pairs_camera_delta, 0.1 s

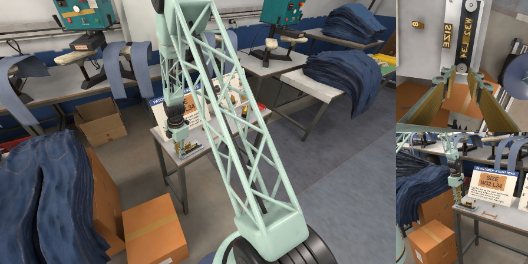R -114 128 1022, 0 73 69, 60 55 -58, 30. Camera 1660, 0 -73 -68

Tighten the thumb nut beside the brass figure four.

position x=+30 y=-14 z=+15 rotation rx=-0.4 ry=-0.1 rz=+0.4 grip=-1
